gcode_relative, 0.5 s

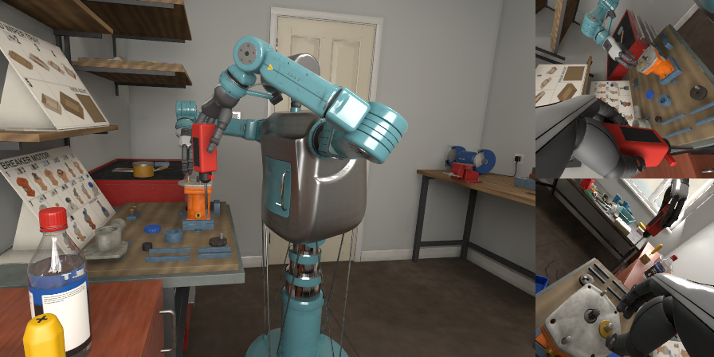R 429 -76 214, 3 1 -100, 25 97 1, 34, tips 15 22 124, 24 71 125, 7 71 125. L 459 270 325, 35 9 -93, -23 97 0, 36, tips 16 -20 125, 22 -72 126, 5 -72 126. Base. Camera 635 979 392, -42 -89 -19, -91 42 3

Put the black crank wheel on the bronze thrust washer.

T1 G91 G1 X-0.7 Y0.2 Z0.2 A0.0 B0.0 C0.0 S34.1
T2 G91 G1 X0.0 Y0.0 Z0.0 A0.0 B0.0 C0.0 S21.3
M100 (base) -56.0 12.3 -0.1
